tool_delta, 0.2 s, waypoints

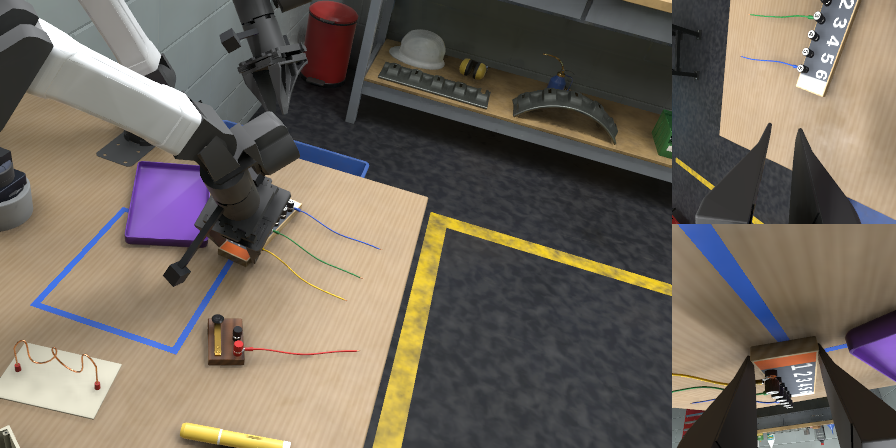R -31 641 737, 22 83 51, -92 0 39, 54. L -5 506 935, 48 77 -43, -75 61 25, 22. Camera 654, 11 60 79, 98 -18 0

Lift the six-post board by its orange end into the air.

R500500500500500500485 L510494499495497525500
